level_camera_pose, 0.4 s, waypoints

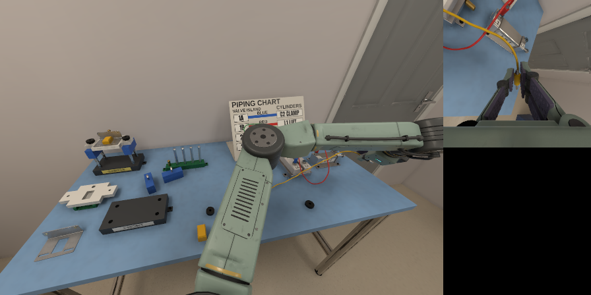R 532 338 439, 31 70 64, 61 -66 43, 11. Base. Camera 488, 0 57 82, 100 0 0
R633585360531570564561434543011 B500500500

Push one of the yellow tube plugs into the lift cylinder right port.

R638580373530545584581441502000
